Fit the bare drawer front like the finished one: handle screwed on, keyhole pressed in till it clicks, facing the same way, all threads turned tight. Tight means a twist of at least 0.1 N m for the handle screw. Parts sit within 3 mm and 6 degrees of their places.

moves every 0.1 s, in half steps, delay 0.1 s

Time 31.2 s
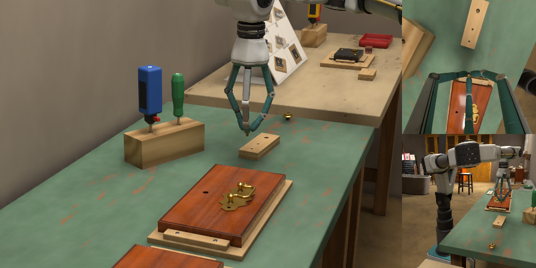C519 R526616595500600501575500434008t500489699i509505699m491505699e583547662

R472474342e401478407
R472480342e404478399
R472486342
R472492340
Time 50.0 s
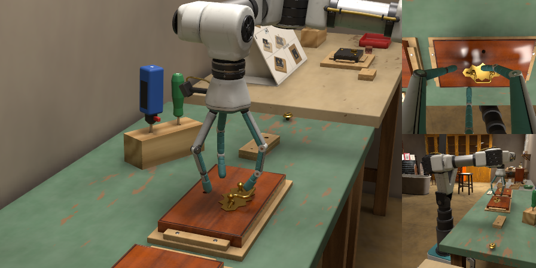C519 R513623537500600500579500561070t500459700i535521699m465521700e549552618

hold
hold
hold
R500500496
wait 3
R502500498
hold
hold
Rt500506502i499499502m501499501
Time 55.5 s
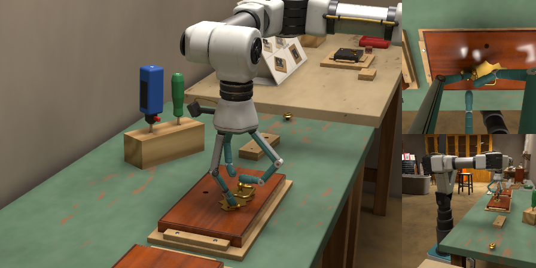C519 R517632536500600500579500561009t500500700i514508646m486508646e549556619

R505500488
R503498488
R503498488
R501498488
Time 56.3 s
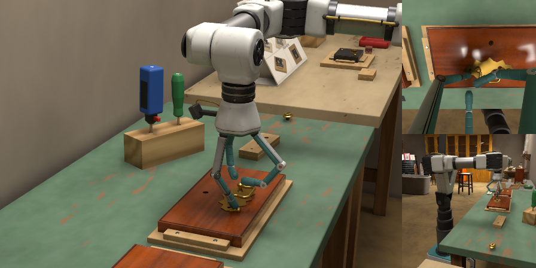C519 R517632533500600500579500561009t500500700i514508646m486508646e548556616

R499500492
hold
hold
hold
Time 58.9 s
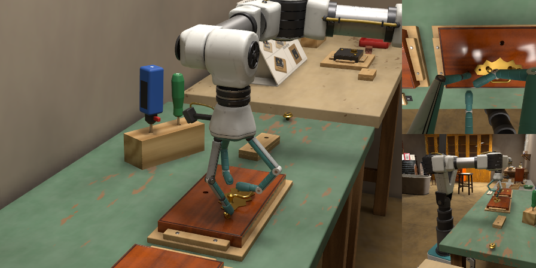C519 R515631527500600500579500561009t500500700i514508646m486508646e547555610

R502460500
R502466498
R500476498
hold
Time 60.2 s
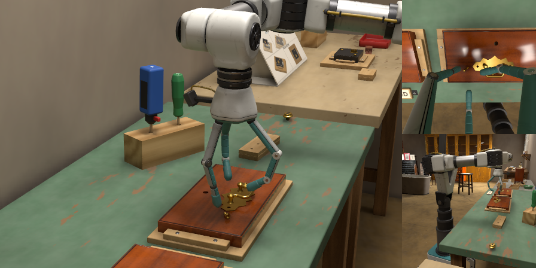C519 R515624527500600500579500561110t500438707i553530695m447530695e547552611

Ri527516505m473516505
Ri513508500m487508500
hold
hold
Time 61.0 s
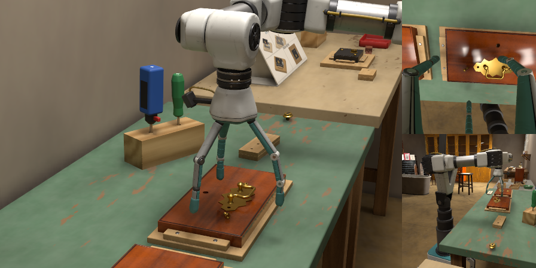C519 R515624527500600500572500569160t500414699i574543700m425543700e547552610

R497500490500394500500t500512500i490494500m509495500
R497502490500386500500t500512500i490494500m509495500
R497502490500384500500t500512500i490495500m509495500
R497502492500388502500t500512500i490495500m509494500
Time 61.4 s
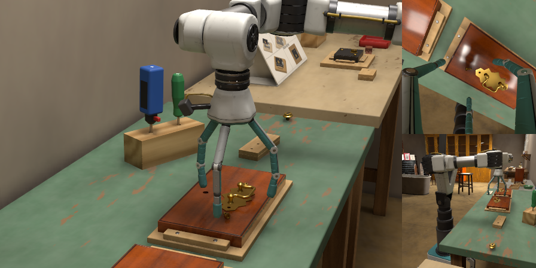C519 R514624526501600500527500596132t500429699i562536700m436537700e546553609

R497502492500408502500t500512500i490494500m509494500
R499504492500432502500t500512500i490494500m509494500
R499512490502460500500t500512500i490494500m510495500
R497516490t500512500i490494500m510495500
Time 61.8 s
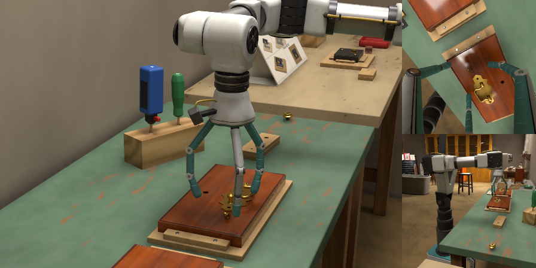C519 R514625525500600500477500597099t500447699i548528700m449529700e546555608

R497516492t500512500i490494500m510495500
Rt500512500i490494500m510494500
Rt500512500i490494500m510494500
Rt500512500i489494500m510494500
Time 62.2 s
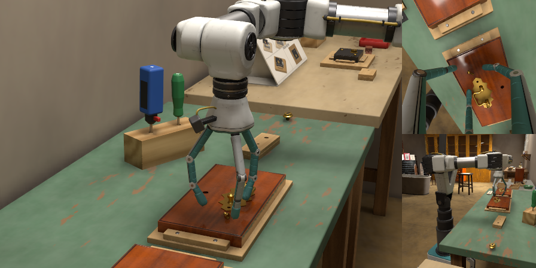C519 R513627524500600501474500597069t500463700i536520700m462522700e546556607

R502498498t500512500i489494500m511494500
Rt500512500i489494500m511494500
Rt500512500i489494500m511494500
Rt500505500i490494500m511493500
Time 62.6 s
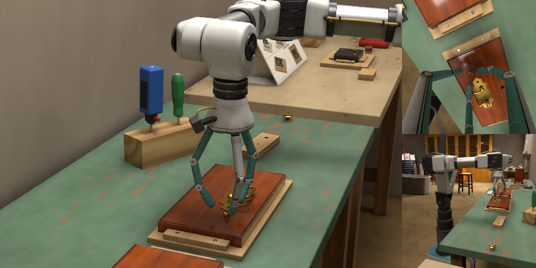C519 R513627524500600501474500597038t500478700i522513700m475515700e546556607

Rt500504500i495497500m510494500
Ri496498500m505497500
R502504498t500504499i496498499m503498499
R500516500498502502500t500501500i499499500
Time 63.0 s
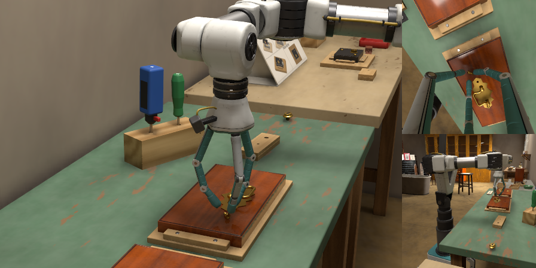C519 R513627524500600500474500597023t500483699i515509700m484509700e546556607

R500526500498504502500
R500528500
R502524500500502500500t500504500i496497500m503498500
R502516498t500505500
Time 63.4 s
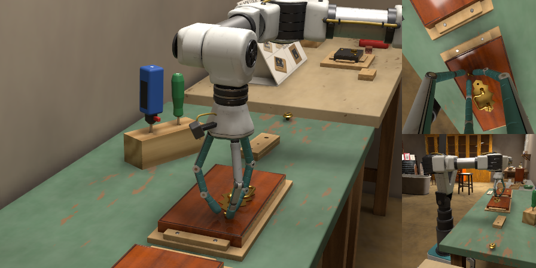C519 R513631524499600500476500597020t500484700i514508700m486508699e546558607

R502510498t500505500i495497500m503498501
Rt500505500i495498500m503498501
Rt500505500i495498500m504498500
Rt500505500i495498500m505498500
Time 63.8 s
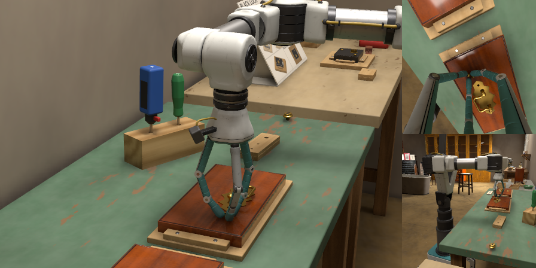C519 R513632524500600500476500597008t500491700i508505700m489506700e546558607

Rt500501500i499499500m505497500
Rt500499500m501500500
Rt500505498i494496497m505497497
Rt500508497i492495496m506496497
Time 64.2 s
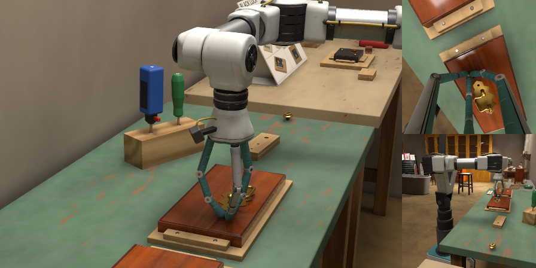C519 R513632524500600500476500597006t500491700i508505700m492505700e546558607

Ri493495497
Rt500506498
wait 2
R502490498
R502478500
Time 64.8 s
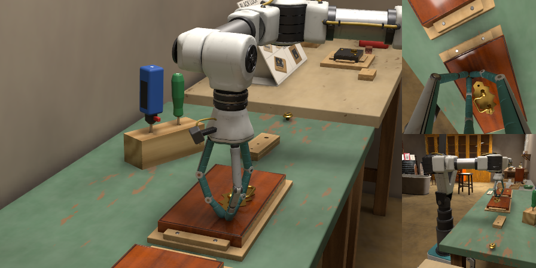C519 R513633524500600500476500597004t500492699i506504699m492504699e546558607

R502462502
R503452508500502500500
R506448522498506498500
R507448536496512498500
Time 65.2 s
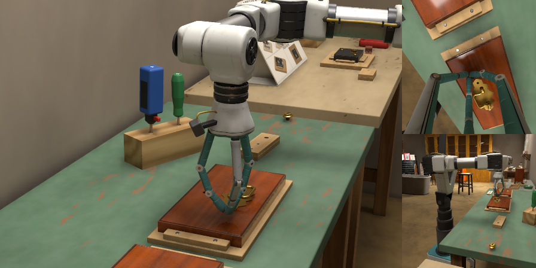C519 R513629525500600500476500597004t500492699i506504699m492504699e546556608

R510454549492520499500
R514460557490526499500i495494498
R515468563486536497500
R515472567484542497500
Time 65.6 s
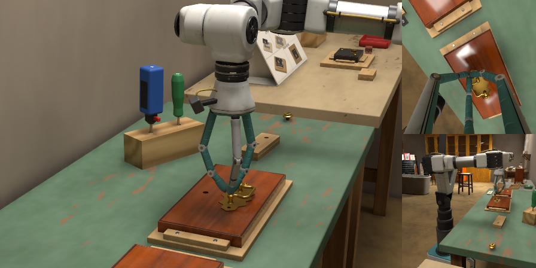C519 R515621532500600495486505599004t500492699i507504699m493504699e549554619

R517478571480552499500
R517482573476558502500
R519484573474564504500m504496498
R519488573472568506500
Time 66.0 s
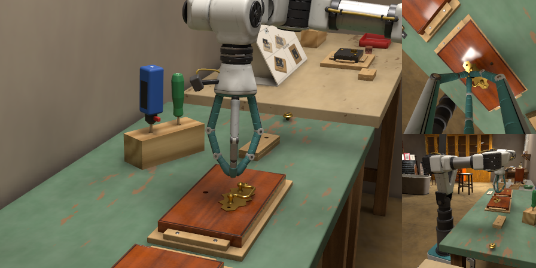C519 R517617542497599485513516598004t500492699i507504699m493504699e557556636

R521490573473570508500
R523492570473570510500
R523492570475570514500
R523494569475570516500
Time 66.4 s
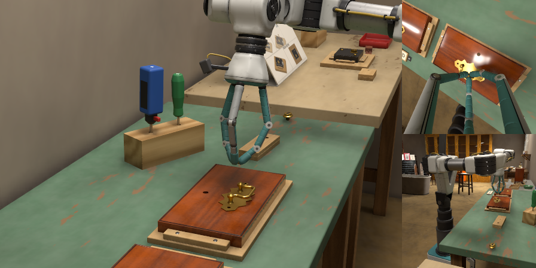C519 R519616553485595473546531583004t500492699i507504699m493504699e571560653

R523496567477570518500
R523498567479572520500
R523498565482572523500
R525500564484572525500e586500558
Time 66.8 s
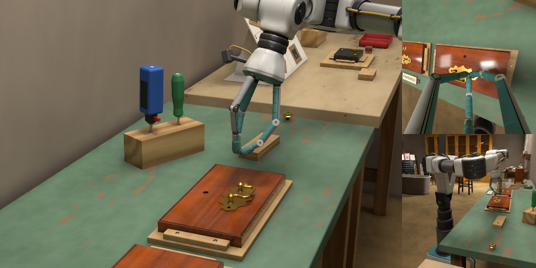C519 R521615564465589472569545557004t500492699i507504699m493504699e585562665

R525502562486570525500m503496499e573500545
R524504560488570527500e556500532
R522504559490572529500
R522506559494572529500
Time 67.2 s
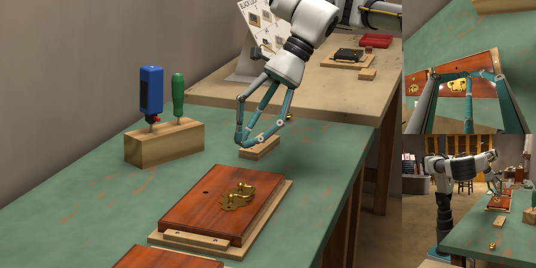C519 R523615574447582480577557529004t500492699i506504699m492504699e593561670

R520506557496572530500
R518506549498568528500e464474479
R511502519498550524500e443398456
R506498500499532518500e439316438
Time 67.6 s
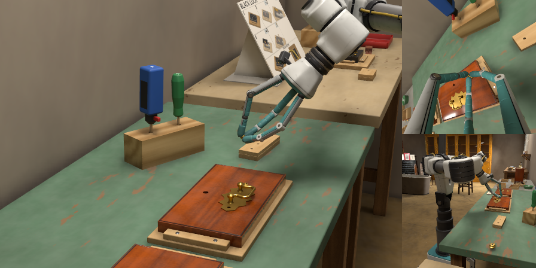C519 R525616585430571504571570496004t500492699i506504699m492504699e590559668

R504500506503522510500e456260417
R506502522502520506500e476250393
R508504523502520502500e485270377
R506502522502518502500e490300360
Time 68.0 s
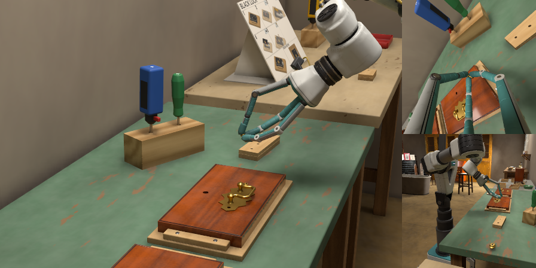C519 R525616586426566512565575489004t500492699i506504699m492504699e583532658

R504500524502518504500e493328348
R504498526504518504500e495376372
R506498524502518504500e494430412
R505500518502516504500
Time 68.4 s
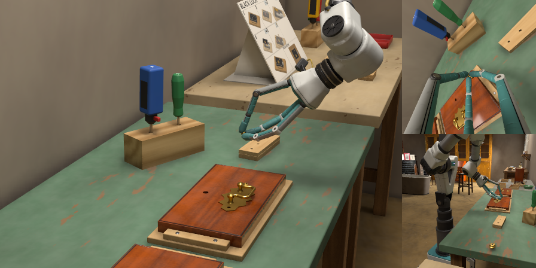C519 R526616591426564520562577483004t500492699i506504699m492504699e581501633

R505502518502520506500
R506506528507534512500e445528456
R509510539509550519500e419548440
R511514545512558521500e411562428
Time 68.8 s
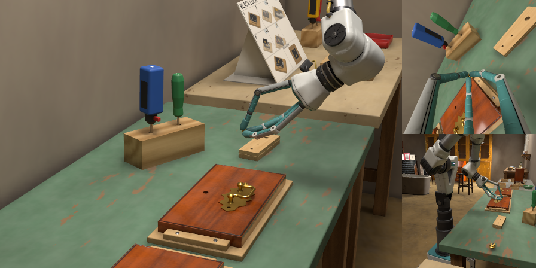C519 R527617596427561531556579477004t500492699i506504699m492504699e574503626

R512518549514560523500
R512518553515554519500
R512520555515548517500
R512522557513540513500
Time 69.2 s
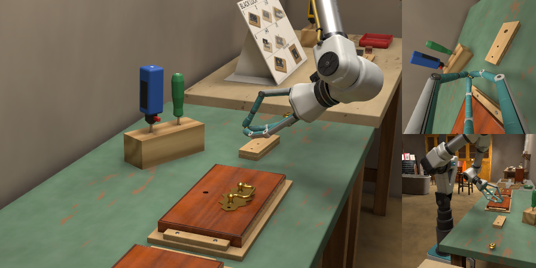C519 R529619605434550556538586468004t500492699i506504699m492504699e562514617

R512528559511532509500
R512532557509524507500e478542508
R512538553506516506500
R511546545
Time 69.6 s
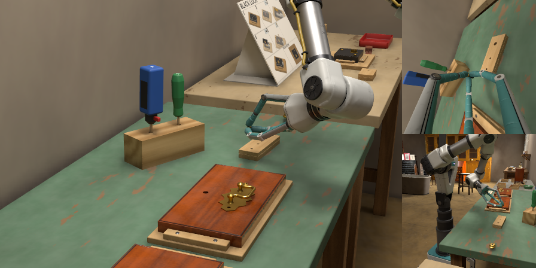C519 R531623616442544569528590467004t500492699i506504699m492504699e558521617

R509552535
R506548522
R503540510
hold
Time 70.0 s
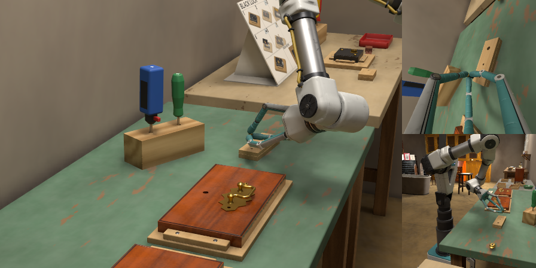C519 R532631621443542571526591467004t500492699i506504699m492504699e555528619

R502512498
hold
hold
hold
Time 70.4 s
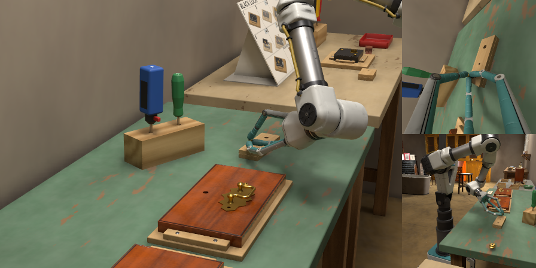C519 R532633622443542571526591467004t500492699i506504699m492504699e554530619

hold
R502498498
R504498500
R504500502
R504500502
R502502502
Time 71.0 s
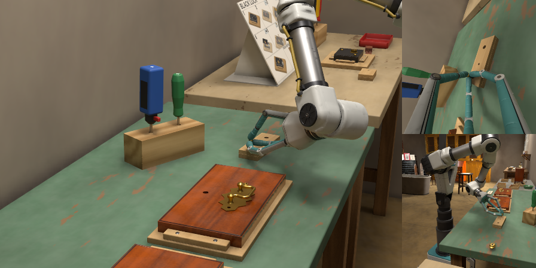C519 R532633622443542571526591467004t500492699i506504699m492504699e555530619

R502500500
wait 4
R502500498
hold
R502502498
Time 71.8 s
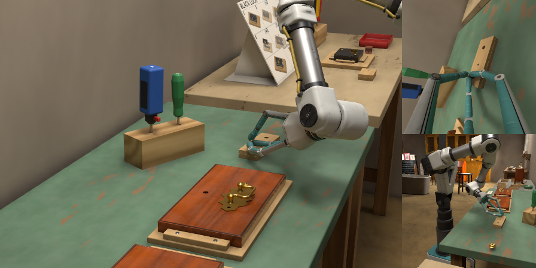C519 R533634622443542571526591467004t500492699i506504699m492504699e554531619

R502502496
R502502496
R502502496
R500502498
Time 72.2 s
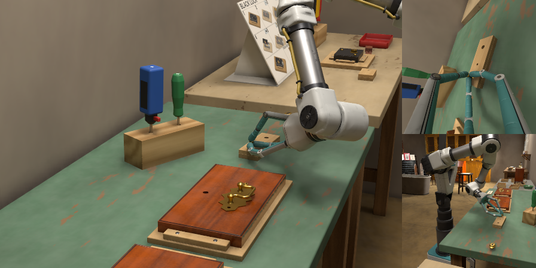C519 R533635622443542571526591467004t500492699i506504699m492504699e554531619

R500502498
R500502498
R502502496
R502502496e498502496
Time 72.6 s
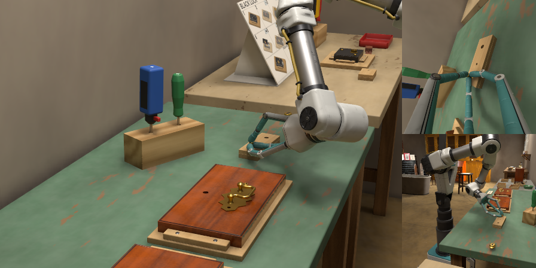C519 R533635622443542571526591467004t500492699i506504699m492504699e554532619

Re500500500
hold
hold
hold
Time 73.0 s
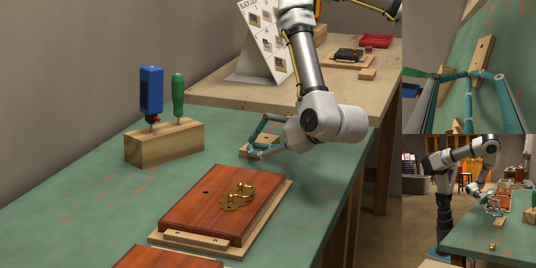C519 R533636622443542571526591467004t500491699i506503699m492503699e554533619

hold
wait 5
Rt500503499i497497499m501499499
R500496498t500501500i499500500m500500501
Rt500499500i501501500m499501500
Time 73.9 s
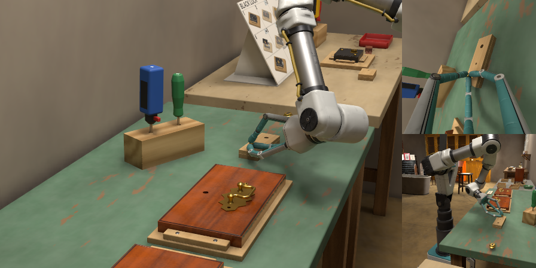C519 R533636622443542571526591467004t500491700i506503699m492503699e554532619

R500494498
Rt500499500i501500500
R502494498t500499500i502501500m498501500
R502494498t500492500i507504500m494504500
